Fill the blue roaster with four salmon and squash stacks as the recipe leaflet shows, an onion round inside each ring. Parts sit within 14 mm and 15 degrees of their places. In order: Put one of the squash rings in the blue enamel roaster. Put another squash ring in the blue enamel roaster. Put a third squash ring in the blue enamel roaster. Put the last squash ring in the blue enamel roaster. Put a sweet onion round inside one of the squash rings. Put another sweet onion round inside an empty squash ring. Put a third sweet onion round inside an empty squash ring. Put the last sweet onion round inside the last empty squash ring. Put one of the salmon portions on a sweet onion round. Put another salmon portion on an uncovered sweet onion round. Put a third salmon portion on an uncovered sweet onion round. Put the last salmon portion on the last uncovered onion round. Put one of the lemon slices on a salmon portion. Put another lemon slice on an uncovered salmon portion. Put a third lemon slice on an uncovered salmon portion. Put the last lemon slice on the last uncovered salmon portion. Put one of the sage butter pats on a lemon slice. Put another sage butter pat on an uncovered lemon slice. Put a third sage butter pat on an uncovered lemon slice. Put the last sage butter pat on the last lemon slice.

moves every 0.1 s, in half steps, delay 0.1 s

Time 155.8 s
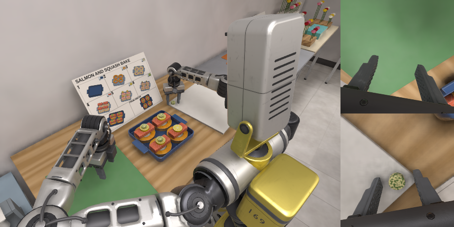C541 R511685486500600500403500475052e571628445 L450661357500600500518500598062e447606285

hold
hold
hold
hold
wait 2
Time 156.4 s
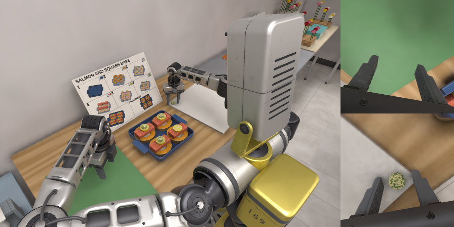C541 R511684486500600500403500475032e571627445 L450661357500600500518500598062e447606285

hold
R500498500
R500480500
R499458496
